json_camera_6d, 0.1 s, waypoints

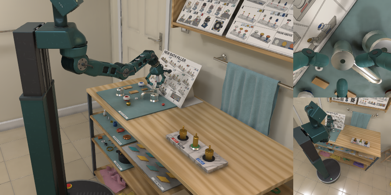R 65 -77 2094, -2 91 42, -78 25 -57, 45, tips 0 -31 136, 27 15 136, -26 15 137. Base. Camera 899, 1 -91 -42
{"arm": {"position": [0.065, -0.077, 2.094], "rotation": [0.624, 0.338, -0.704, -0.781, 0.252, -0.571], "gripper": 0.045, "thumb": [0.000, -0.031, 0.136], "index": [0.027, 0.015, 0.136], "middle": [-0.026, 0.015, 0.137]}, "base": [0.000, 0.000, 0.000]}

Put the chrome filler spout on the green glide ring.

{"arm": {"position": [0.065, -0.077, 2.094], "rotation": [0.627, 0.336, -0.703, -0.779, 0.257, -0.572], "gripper": 0.045, "thumb": [0.000, -0.032, 0.137], "index": [0.027, 0.016, 0.136], "middle": [-0.026, 0.015, 0.137]}, "base": [0.000, 0.000, 0.001]}
